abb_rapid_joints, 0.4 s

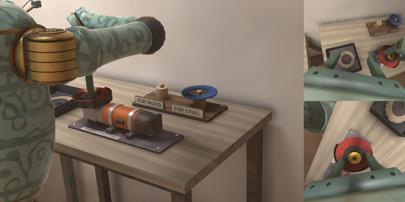R joints 92 6 -89 90 -132 110 93, 446 35 122, 0 0 -100, 71 71 0, 64. L joints 77 70 -64 130 -134 78 10, 487 238 209, 54 -29 -79, -48 -88 0, 80. Torso joints 308. Base. Camera -576 -980 645, 74 56 -38, 58 -81 -7
T_ROB_R: MoveAbsJ [92.0,6.4,-89.1,89.8,-131.7,109.8,92.8], vmax, fine, tool0;
T_ROB_R: g_MoveTo 64.2;
T_ROB_L: MoveAbsJ [76.8,69.8,-64.1,129.8,-133.6,78.2,10.3], vmax, fine, tool0;
T_ROB_L: g_MoveTo 79.8;
Set_torso [308.0];
Set_base [0.0,0.0,0.0];

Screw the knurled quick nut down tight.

T_ROB_R: MoveAbsJ [97.3,6.2,-95.2,89.9,-122.9,102.3,41.8], vmax, fine, tool0;
T_ROB_L: MoveAbsJ [76.9,69.8,-64.1,129.9,-133.5,78.3,10.3], vmax, fine, tool0;
Set_base [-0.1,0.1,0.0];
